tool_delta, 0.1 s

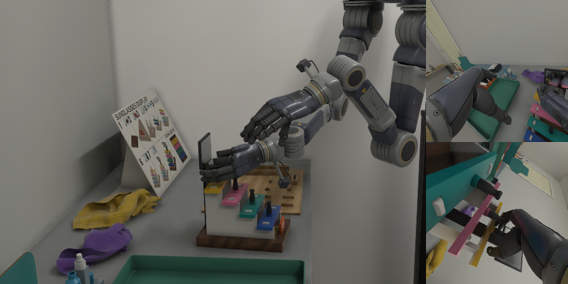R -30 460 1439, -95 18 25, -25 1 -97, 54, tips 15 12 125, 23 81 126, 7 80 126, -10 40 64, -22 39 58. L 103 338 1288, -48 87 10, 74 34 58, 96, tips 15 12 123, 21 -106 124, 4 -106 125, -13 -107 122, -28 -104 102. Base. Camera 1438, -1 26 97, 100 4 0

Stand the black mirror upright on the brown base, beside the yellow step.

R498500478500500499499t500500500i500500500m500500500r500500502l500500502 L500500500 B500500500
